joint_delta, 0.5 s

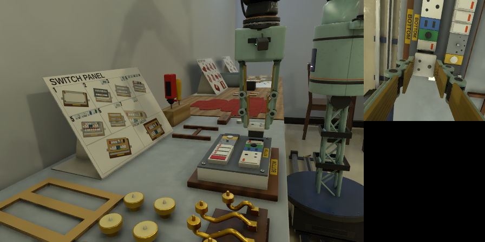R joints -69 64 85 -1 32 -20, 344 822 120, 1 -2 -100, 100 1 1, 43. Torso joints 345. Base. Camera 284 1505 304, 38 -89 -26, -92 -38 -5

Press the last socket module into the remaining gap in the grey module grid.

R502508505512478488491 B500500500
